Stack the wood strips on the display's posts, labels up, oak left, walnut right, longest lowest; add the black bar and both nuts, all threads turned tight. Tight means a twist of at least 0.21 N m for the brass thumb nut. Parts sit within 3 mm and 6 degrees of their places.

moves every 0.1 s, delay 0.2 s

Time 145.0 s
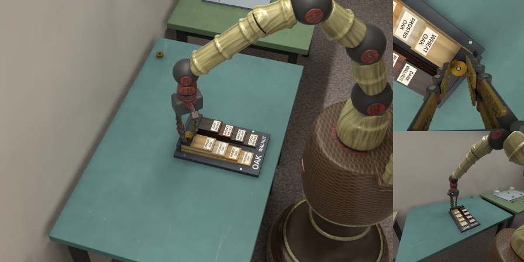C549 R486850552501600500401501485028e572720553

R501499501500562500500
R501499501500562500500
R501499501500560500500
R501499501500550500500
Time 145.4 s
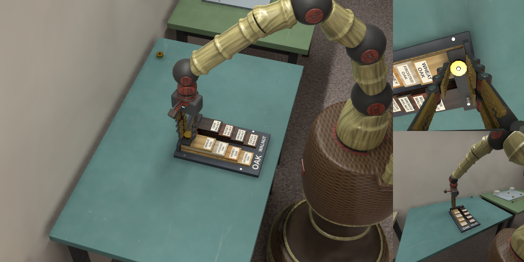C549 R486850552501600500426501567028e573720553

R501499501500537500510
R501498501500520500509
R501498501500508500500
hold
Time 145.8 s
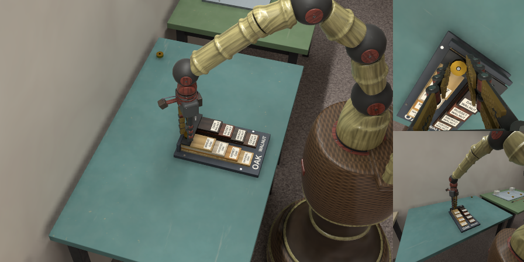C549 R486850552501600500472500596028e573720553

hold
hold
R501499501500497500500
R501499501500487500500
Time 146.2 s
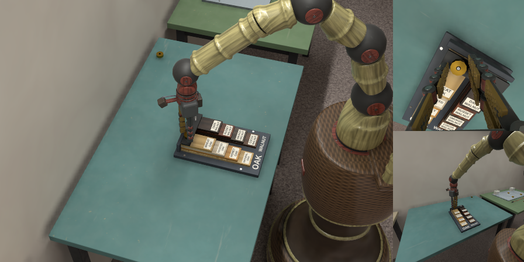C549 R486850552501600500473500596037e573720553

R501499501500474500500
R501498501500457501500
R502498501500445501500
R502498501500440500500
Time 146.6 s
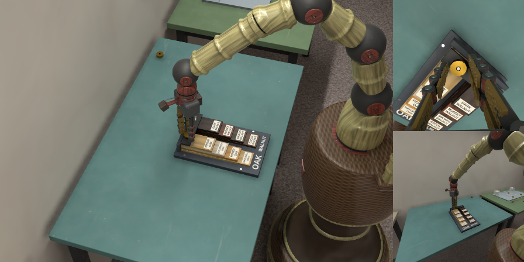C549 R486851552500600500441500581037e573720553

R502498501500439500500
R501499501500438500500
R501499502500438500500
R501498502500439500500
